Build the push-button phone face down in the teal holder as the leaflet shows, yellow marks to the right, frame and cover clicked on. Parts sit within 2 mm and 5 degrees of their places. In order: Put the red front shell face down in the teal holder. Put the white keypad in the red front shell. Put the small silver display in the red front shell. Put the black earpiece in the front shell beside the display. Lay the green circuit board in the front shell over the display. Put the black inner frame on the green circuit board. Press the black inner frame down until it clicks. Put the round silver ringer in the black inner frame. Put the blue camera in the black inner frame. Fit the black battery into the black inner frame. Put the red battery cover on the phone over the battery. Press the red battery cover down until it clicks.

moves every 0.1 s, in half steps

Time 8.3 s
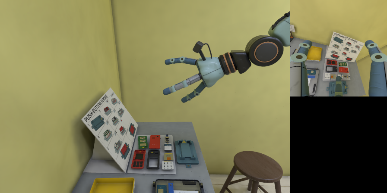C520 R521545385414540533537502593142t500418647i571541647m429541647e641471338

hold
B501498502
B505493507
B510486514
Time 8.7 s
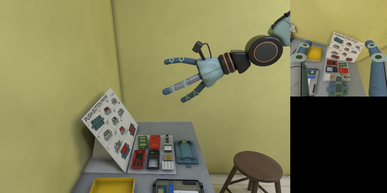C520 R520544385414540532536502593142t500418647i571541647m429541647e641471340

B515480521
B519474526
B522470531
B524468534
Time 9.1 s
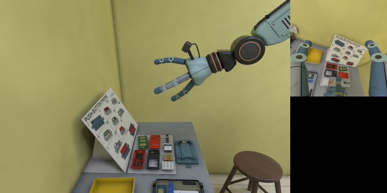C520 R512545389412540525528502596142t500418647i571541647m429541647e637471352

B524467534
B524467534
B523469532
B520473528
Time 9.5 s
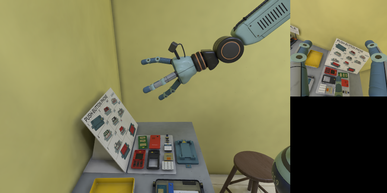C520 R502545393410540516518502598142t500418647i571541647m429541647e630471368

B516478523
B512483518
B507489511
hold
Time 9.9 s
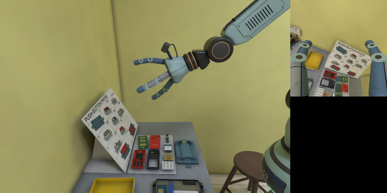C520 R497545394409540511513502599142t500418647i571541647m429541647e626471377

hold
hold
hold
hold
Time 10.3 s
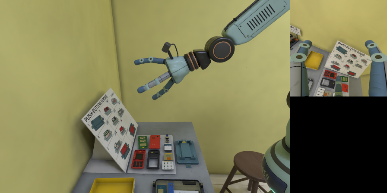C520 R498545393409540512514502599142t500418647i571541647m429541647e626471377

hold
hold
R496512502507498495500t500507500i494497500m506497500
R493524507515494488500t500512500i490494500m510494500
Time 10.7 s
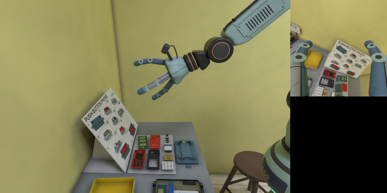C520 R497545394409541512513500599142t500419647i570540647m430540647e625471377

R489538511522490481500t500511500i490494500m510494500
R488548515528486477500t500509499i491495499m509495499
R488560517533482470500t500506500i497498500m503498500
R486570522538476465500t500505500i497498500m503498500
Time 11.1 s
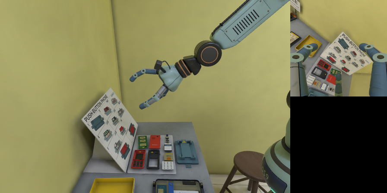C520 R495558397418556513498475597117t500434647i558533647m442533647e617472378

R484574522538472463500t500499501i493496501m507496501
R486572522536472464500t500515502i472484499m528484499
R490558517527476471500t500502500i499500500m501499500
R494546515519480476500t500517500i483490499m517490499
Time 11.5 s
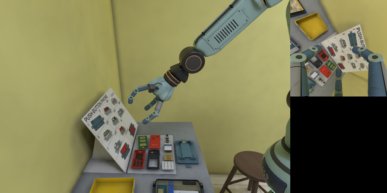C520 R492573401432572513471457585092t500441648i545526648m456525648e604475380

R495540513514482478500t500494498i513508499m486508499
R493542513514480478500m490506499
R490556517519472472500
R488572521522464465500
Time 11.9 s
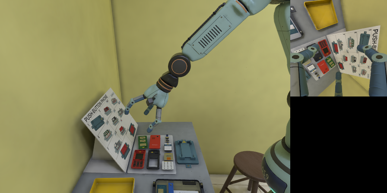C520 R491585405445583512447455572109t500437646i553531647m446531647e594479383

R487578526520460464500
R487580526518458462500
R485584526516456462500i501500500
R481588528512454460500
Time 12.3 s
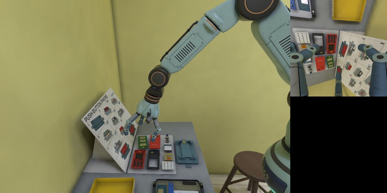C520 R488603410468594509416467544111t500437646i555532647m445532647e577489388

R477592529506456461500
R475598529502458464500
R473594529499464470500
R473582525497472476500
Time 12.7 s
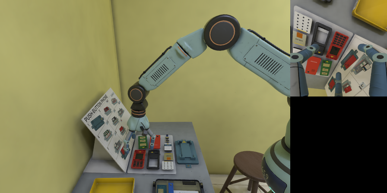C520 R484624417492600503402491516111t500437646i555532647m445532647e559509395

R476568519498482482500
R480552514499488488500
R485532510497494492500
R493518505498498496500
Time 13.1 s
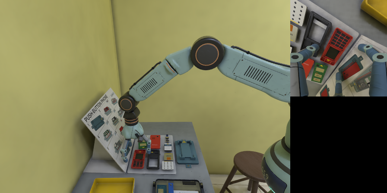C520 R480634419501600500400501509111t500437646i555532647m445532647e550524398

hold
hold
Ri498499500m502499500
R500500500i479488500m521488500
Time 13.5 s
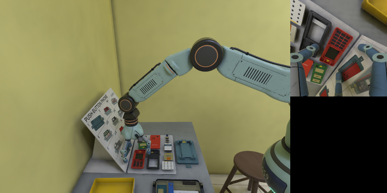C520 R480634419501600500400501508110t500437646i554531647m446531647e549525399

Ri476486500m524486500
Ri478487500m523487500
Ri482490499m518490499
hold
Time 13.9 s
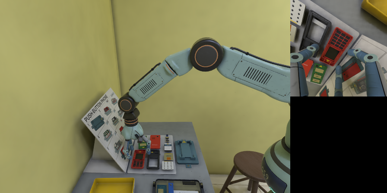C520 R480634420501600500400501508069t500436646i528516647m472516647e549525399

hold
Ri497498500
hold
hold
R494508499
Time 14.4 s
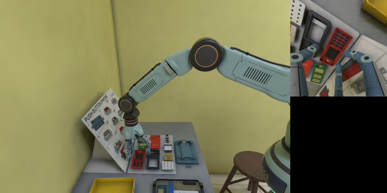C520 R480634420501600500400501508062t500436646i523513647m477514646e549525399

R488518497500500502500
R486522498
R486518498
R492512499
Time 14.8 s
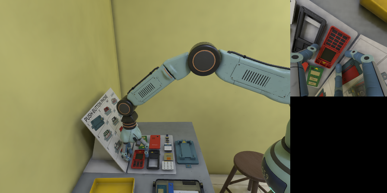C520 R477638419500600500400500509062t500436646i523513647m477514646e548529399

R496506498
R492502501
R488502501
R492502501
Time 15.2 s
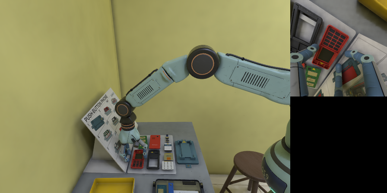C520 R476639419500600500400500509062t500436646i523513647m477514646e547531399

hold
R502500500
R506502499
R506504499
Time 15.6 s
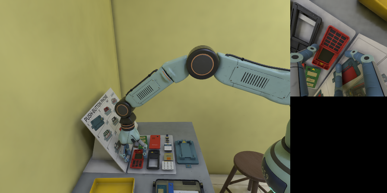C520 R476639419500600500400500508062t500436646i523513647m477513646e547531399

R504508500
R502508500
R500506500
hold
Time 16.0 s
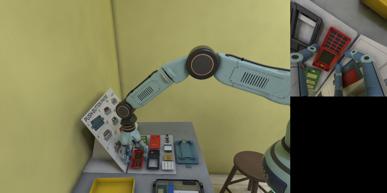C520 R476641419500600500400500508062t500436646i523513647m477513646e547532399

hold
hold
Rt500507501
hold
Rt500507500
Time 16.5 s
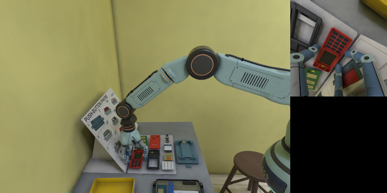C520 R476641419500600500400500508059t500441647i523513647m477513646e547532399

Rt500505500
Rt500505500
Rt500507500
Rt500507500i499499500
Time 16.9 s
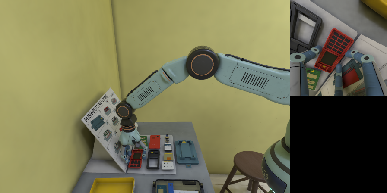C520 R476641419500600500400500508057t500445647i523514647m477514646e547532399

Rt500507500m500498501
Rt500507500
Rm500496500
Rm501496499
hold
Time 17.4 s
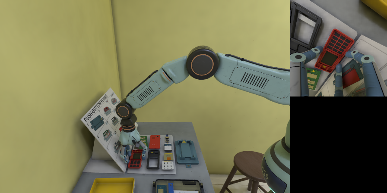C520 R476641419500600500400500508056t500446647i523515647m477514647e547532399

R500498500
R500490500
R502480500
R519470504
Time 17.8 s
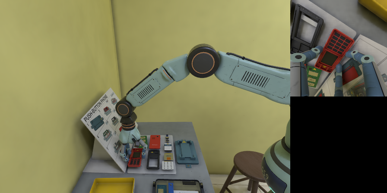C520 R477638419500600500400500508056t500447647i523515647m477514647e547530398

R537466508
R562470513500500502500
R583476519
R593482520
